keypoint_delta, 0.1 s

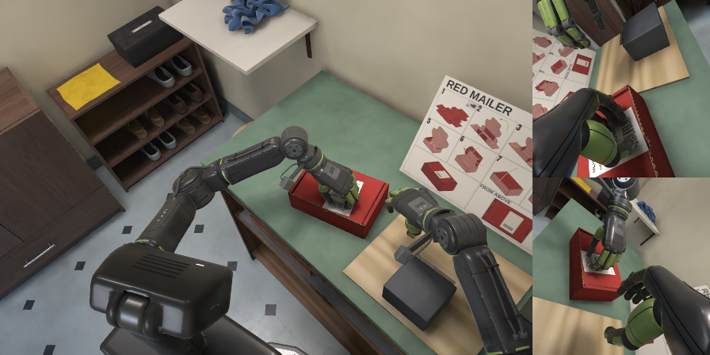R 170 851 480, -1 97 24, -42 -22 88, 52, tips 15 13 124, 21 80 125, 4 80 125, -13 80 122, -27 83 109. L 34 937 600, 2 100 2, -90 1 43, 28, tips 17 -29 123, 21 -73 124, 5 -71 125, -13 -65 121, -28 -67 109. Base. Camera 1025, -14 79 60, 99 17 0

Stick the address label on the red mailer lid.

R500500501502502495499500503t500500500i500499500m500500500r500499500l500499500 L508502519527500486476501511t500475491i500518498m500511498r500500500l500500500 B500500500
